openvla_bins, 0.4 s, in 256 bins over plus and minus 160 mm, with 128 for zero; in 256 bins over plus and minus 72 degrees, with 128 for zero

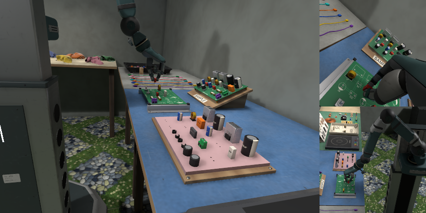R -21 -128 826, -6 93 35, 98 -1 21, 0, tips 15 37 124, 16 57 126, 6 44 66. Base. Camera 1044, 8 -94 -33

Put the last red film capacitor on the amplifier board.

125 136 136 129 129 120 0 128 128 128 128 128 128 128 128 128 128 128 128
